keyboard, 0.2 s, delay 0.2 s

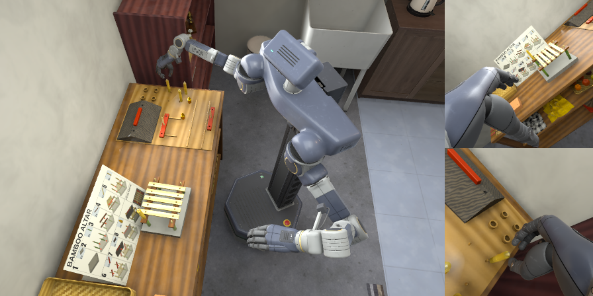R -321 1233 1259, 0 100 -1, -99 0 -14, 22, tips 15 28 124, 24 65 126, 6 65 125, -10 40 66, -22 39 60. L 147 978 264, -23 97 6, 94 24 -26, 96, tips 15 12 123, 21 -106 124, 4 -106 125, -13 -107 122, -28 -104 102. Base. Camera 1374, 0 85 53, 100 0 0

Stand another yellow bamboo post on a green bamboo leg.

R> x1
